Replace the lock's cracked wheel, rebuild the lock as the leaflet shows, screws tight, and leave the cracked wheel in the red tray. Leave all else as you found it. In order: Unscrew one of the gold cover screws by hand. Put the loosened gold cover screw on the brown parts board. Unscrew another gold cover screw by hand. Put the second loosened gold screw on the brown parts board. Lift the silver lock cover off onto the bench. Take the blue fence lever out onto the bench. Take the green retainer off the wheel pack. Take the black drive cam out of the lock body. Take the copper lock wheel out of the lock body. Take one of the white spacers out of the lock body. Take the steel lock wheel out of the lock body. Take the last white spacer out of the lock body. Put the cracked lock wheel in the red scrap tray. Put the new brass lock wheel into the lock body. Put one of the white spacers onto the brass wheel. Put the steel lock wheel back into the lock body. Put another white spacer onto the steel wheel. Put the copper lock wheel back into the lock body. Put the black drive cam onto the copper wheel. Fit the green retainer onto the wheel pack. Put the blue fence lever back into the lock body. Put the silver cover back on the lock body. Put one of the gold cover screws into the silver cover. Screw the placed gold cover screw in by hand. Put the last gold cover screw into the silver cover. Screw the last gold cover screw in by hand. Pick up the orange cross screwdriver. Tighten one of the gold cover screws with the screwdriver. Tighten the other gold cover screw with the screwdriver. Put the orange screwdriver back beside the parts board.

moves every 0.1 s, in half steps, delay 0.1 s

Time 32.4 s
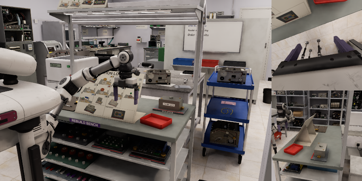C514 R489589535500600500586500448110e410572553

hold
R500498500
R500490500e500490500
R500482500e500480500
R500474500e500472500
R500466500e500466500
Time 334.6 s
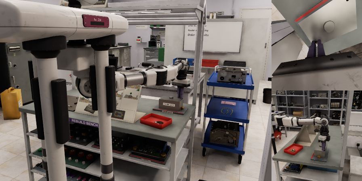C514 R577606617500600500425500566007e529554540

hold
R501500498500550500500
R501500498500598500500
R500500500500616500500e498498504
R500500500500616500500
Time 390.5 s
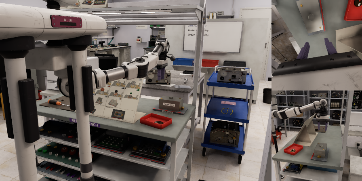C514 R544575623499600500461500408052e505544547

R500492504500482500500
R501498503500494500500
hold
hold
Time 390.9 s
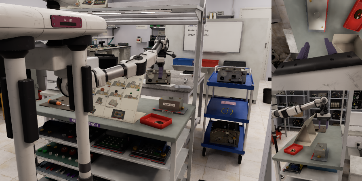C514 R544572624500600500479500402052e503542549

hold
B499505500
B496512500
B493521500
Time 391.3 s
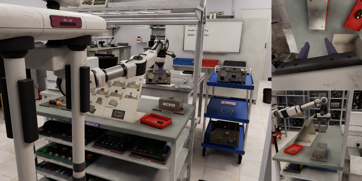C514 R543573625500600500479500402052e503542549

B491528500
B490533500
B489536500
B488537500
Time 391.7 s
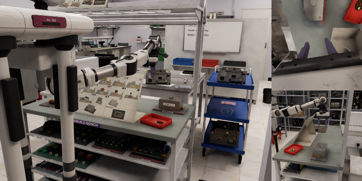C514 R529572626500600500479500402052e491542550

B489535500
B490531500
R503502499 B492526500
B494519500
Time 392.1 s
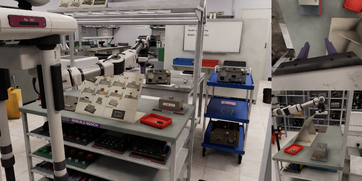C514 R513572628500600500479500402052e475542552

B497510500
hold
hold
hold
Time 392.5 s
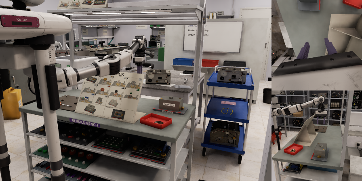C514 R510572628500600500479500402052e469542553

hold
hold
hold
hold
R491500509500494500500
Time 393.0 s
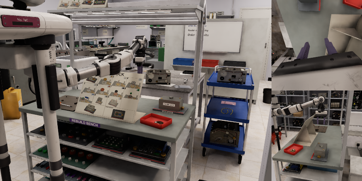C514 R510572628500600500479500402052e469542553

R479500521499486497500
R459500538498474495500
R441500552496462494500
R426498561494454493500
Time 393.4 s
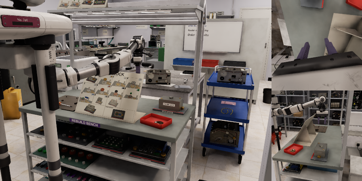C514 R505572633502600500490500401052e467542556

R418498566493448492500
R409498564493446492500e455488550
R407498559492446494500e454488549
R405496554490446493500e451490546
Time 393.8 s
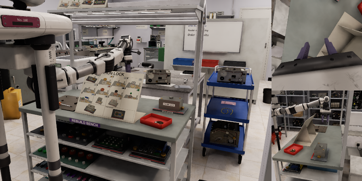C514 R487572647508600496528494404052e459541567

R401498550490448493500
R399498544489448495500
R399496540488448497500
R395496534486448496500
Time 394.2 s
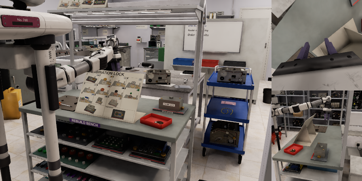C514 R466572658515599493563485424052e448539576

R392498530485448495500e440490535
R392504526485448495500e441492533
R392510521484448497500e441498528
R391520519484448497500e440498526
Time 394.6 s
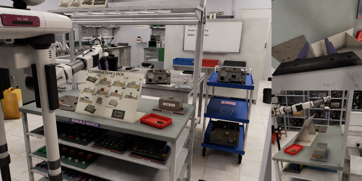C514 R443571665522597490587476456052e435538584

R390526516483448499500e438500525
R388534511481448498500e438514525
R385542507481450498500e437518522
R384552498480450500500e441512519
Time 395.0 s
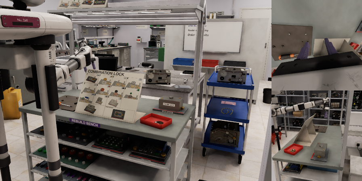C514 R418577669528595487596471497052e421539590

R387558488478450499500e445512515
R388558476478450499500e453506512
R388560462478450501500e462498507
R391558449478452501500e467494505
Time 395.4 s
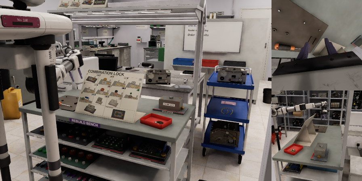C514 R393589667534592484589474538052e409541594

R396556440475452502500e463494505
R400550435473452501500e459498503
R403544434475454502500e459504503
R412536438475458502500e453498501
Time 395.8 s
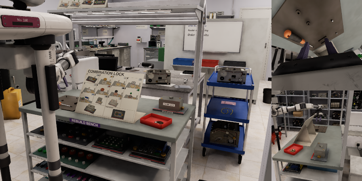C514 R370601654541589481568484572052e401540595

R425528447477464503500e453498501
R445520462484474502500
R466516478490484502500
R484510491
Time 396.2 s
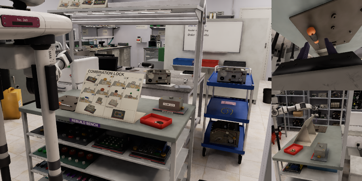C514 R353608643545587479545498589052e392541595

R496504498497498501500
hold
R500500500
hold
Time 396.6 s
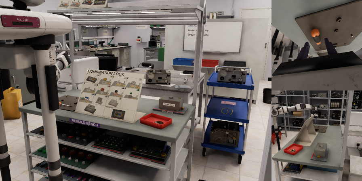C514 R351609642545587478542501591052e390542596

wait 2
R505508498
R509518495
R514530493500502500500
R518540490
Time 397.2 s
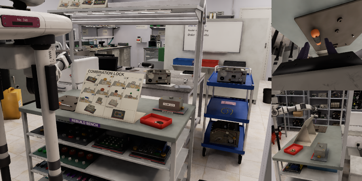C514 R352611641545587478543500590052e392543596

R520544489
R520542489
R515532491e515508500
R511520496e510498498
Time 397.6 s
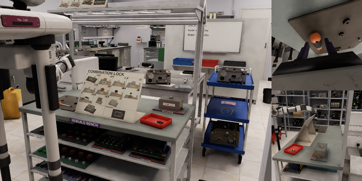C514 R356620639545587478543500590052e396547596

R505508498e504500500
R503504499500500500460
R500502500500500500460
R500500500500500500460
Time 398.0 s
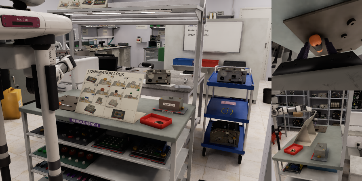C514 R358623638545587478543500590052e398547596

hold
hold
R500500500500500500460
R500500500500500500490
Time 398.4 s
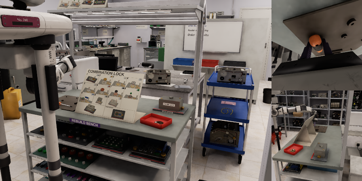C514 R358623638545587478543500590033e398547596

R500500500500500500490
R500500500500500500490
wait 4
R500496500502500501505
R498490499505500504500
R497476503504500511500
R492462507506500516500
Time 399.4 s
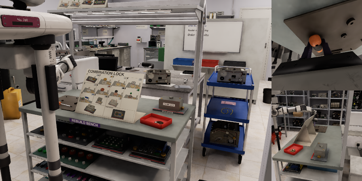C514 R357622638544588480543499590033e399546596

R486450520509500519500
R484442535510500522500e521470492
R487446549512500527500e520474494
R496452557514500528500e527482493
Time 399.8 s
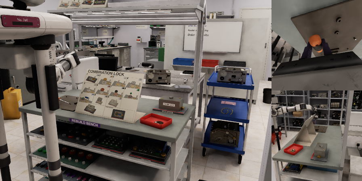C514 R355612643531594485543500590033e405541595

R512458556514500528500e539488491
R528462550514498528500e553492489
R534472537514498528500e567496484
R536480523512500527500e573500478
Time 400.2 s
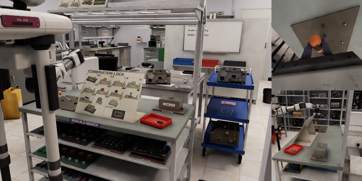C514 R357602655510599496543500590033e413538592

R537484506512500527500e583502472
R537482490513500530500e593504463
R540476481512500527500
R542472480509500524500
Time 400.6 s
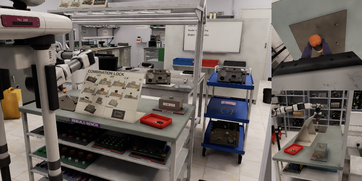C514 R365598657488599506543500590033e432538586

R540472481
R541474483498500499500
R538474484495500491500
R539476482495500487500e507468485
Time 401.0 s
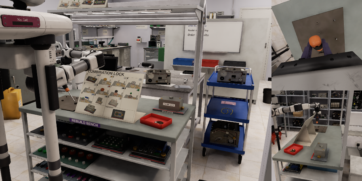C514 R374592652478597510543500590033e445538578

R539478482494500484500e500466489
R541480481492500483500e500470489
R541482481490500482505
R544484480491500481500
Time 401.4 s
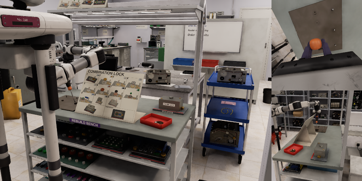C514 R382587648488599506543500590032e446532575

R541488481492500483500
R539492482494500489500
R533496484495500491500
R527498488e511488485
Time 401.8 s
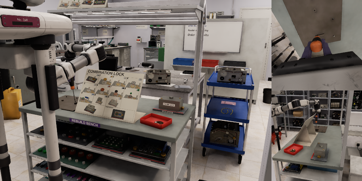C514 R391584644498600501543500590032e447528573

R517498492
R511498494499500497500
hold
hold
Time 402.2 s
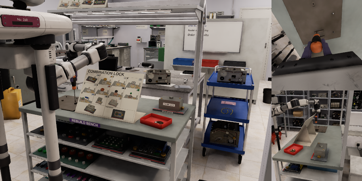C514 R395584642500600500543500590032e449527571

hold
R500492500499500497490
R502482501
R500468500
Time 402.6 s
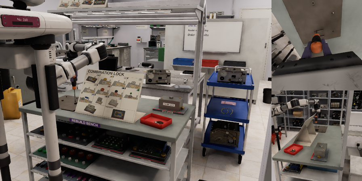C514 R395583642500600500543500590031e449527571

R502456501
R505444513500498500500e487478499
R512436532e478478505
R529434557500494500500e465486519
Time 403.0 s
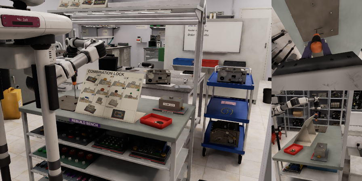C514 R396574643501600500542500591031e447523571

R550436578500492500500e455494528
R579442582500490500500e455500528
R606450572502488501500e462502525
R624464547503488499500e482502511
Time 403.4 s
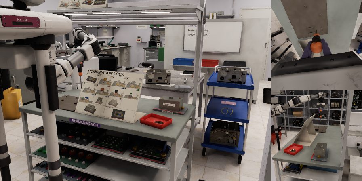C514 R407560658500600499537501593031e438521577

R632478523501488498500e497506501
R636490500501488498500e520506489
R637498483501488498500e538504480
R635502469501488498500e549504469
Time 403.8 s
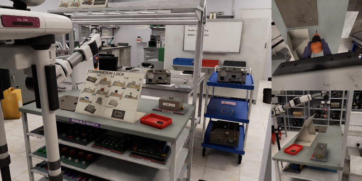C514 R435555664500600500528500596031e437522578

R629502457500490500500e552504462
R625502447500490500500e557502456
R622504439498488499500e556502449
R616504432498488499500e557504442
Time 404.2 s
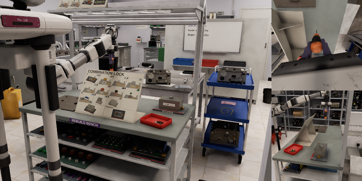C514 R463555655500600500520500598031e448523570

R613504426500488500500e558502439
R609504420500488500500e555500433
R602504415499488502500e550500433
R590502418499490502500e542500436
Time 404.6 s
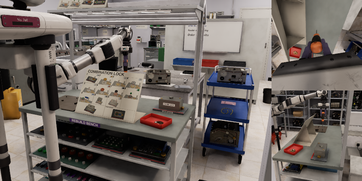C514 R488556638500600500510500599031e461524556

R575502426500492500500e534502443
R553502447498494499500e520502461
R533500466498496499500
R514500484
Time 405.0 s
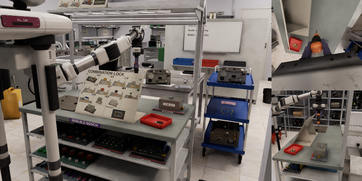C514 R505557622500600500504500600031e468524544

hold
hold
hold
R500500500502500501500 B501498500
B502494500
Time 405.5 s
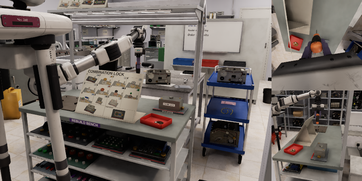C514 R506557620500600500503500600031e469524543

B505488500
R502500501 B508482500
B510477500
B512472500
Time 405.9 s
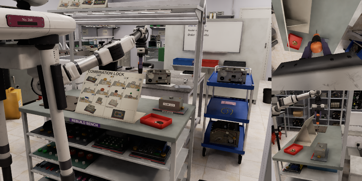C514 R511557620500600500503500600031e475524542

B514468500
B515464500
B516462500
B517460500
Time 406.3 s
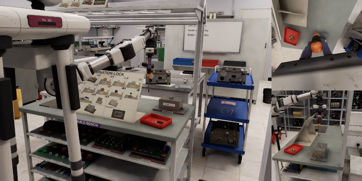C514 R526557620500600500503500600031e489524542

B518459500
B518459500
B517460500
B516462500
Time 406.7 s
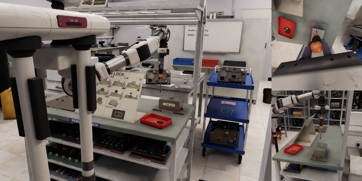C514 R546557620500600500503500600031e509524542

R498498499 B515465500
B513469500
B511474500
B509479500
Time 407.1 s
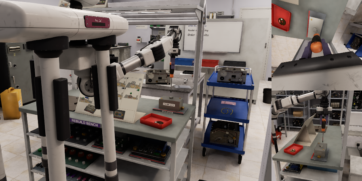C514 R563557619499600500503500600031e526524541

B507484500
B505489500
hold
hold
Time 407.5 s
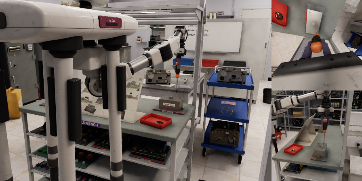C514 R571557619499600500503500600031e534524541

hold
hold
hold
hold
